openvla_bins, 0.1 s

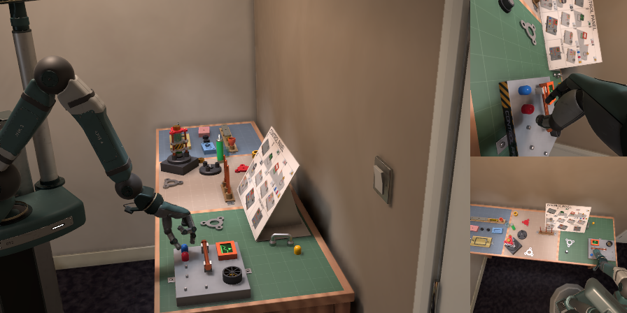R -146 251 1513, 33 94 -3, 81 -26 53, 18, tips 15 23 124, 16 69 125, 6 44 74. Base. Camera 867, -4 -93 -36

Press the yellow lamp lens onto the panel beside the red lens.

137 124 128 137 135 132 48 128 128 128 128 128 128 128 128 128 128 128 128
